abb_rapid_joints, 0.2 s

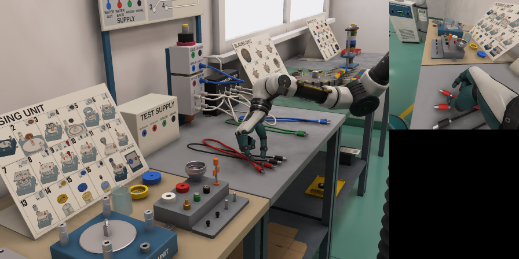R joints 13 30 100 58 -74 0, 487 -272 45, -11 41 -91, 97 26 0, 13, tips 15 27 124, 16 67 125, 6 43 74, -10 40 66, -21 39 59. Torso joints 335. Base. Camera 900 800 548, -19 -92 -34, -97 22 -4
MoveAbsJ [12.7,30.2,100.5,58.3,-74.3,-0.3], vmax, fine, tool0;
g_MoveTo 12.9;
Set_thumb [15.3,27.4,124.0];
Set_index [15.7,67.2,124.7];
Set_middle [6.4,43.5,73.9];
Set_ring [-9.9,40.1,65.9];
Set_little [-21.2,38.8,59.4];
Set_torso [334.5];
Set_base [0.0,0.0,0.0];

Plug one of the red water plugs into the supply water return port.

MoveAbsJ [12.0,27.7,101.2,54.6,-73.9,0.6], vmax, fine, tool0;
g_MoveTo 4.9;
Set_thumb [15.7,35.0,122.6];
Set_index [16.1,60.6,123.4];
Set_middle [6.4,43.5,72.4];
Set_ring [-9.9,40.1,63.9];
Set_little [-21.3,38.9,58.0];
